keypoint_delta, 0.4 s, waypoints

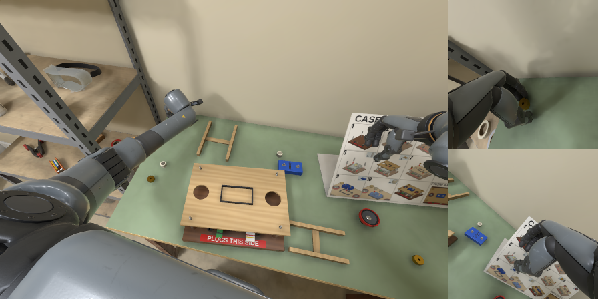R 390 411 310, 1 100 -2, 13 2 99, 30, tips 17 24 123, 26 70 124, 6 70 125, -13 40 67. L -208 658 655, -1 100 -1, 51 -1 -86, 35, tips 17 -21 123, 26 -72 125, 6 -72 125, -13 -40 67. Base. Camera 1494, 0 80 60, 100 0 0

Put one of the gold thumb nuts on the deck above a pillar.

R500500500499499495501500504t500500500i500499500m500500500r500500500 L499499500493499512507499489t500495500i499510500m500508500r500500499 B500500500
